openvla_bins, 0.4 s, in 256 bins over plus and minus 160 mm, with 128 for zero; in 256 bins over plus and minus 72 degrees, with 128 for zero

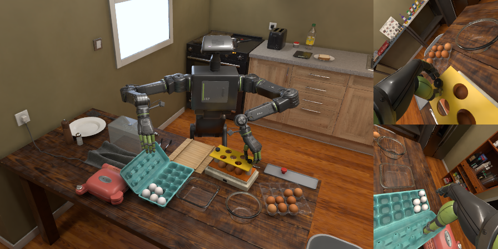R -183 97 1489, 0 86 52, 29 49 -82, 96, tips 15 -12 123, 21 106 124, 4 106 125, -13 107 122, -28 104 102. L 341 192 1587, -1 86 51, -66 -38 64, 30, tips 15 -24 125, 24 -69 125, 7 -69 125, -10 -41 65, -22 -39 60. Base. Camera 1910, 1 -86 -52

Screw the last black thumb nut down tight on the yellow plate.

128 128 128 128 128 128 255 128 128 128 128 128 128 128 128 128 128 128 128 128 128 128 128 127 129 128 66 91 79 128 128 128 128 128 128 128 128 128 128 128 128 128 128 128 128 128 128
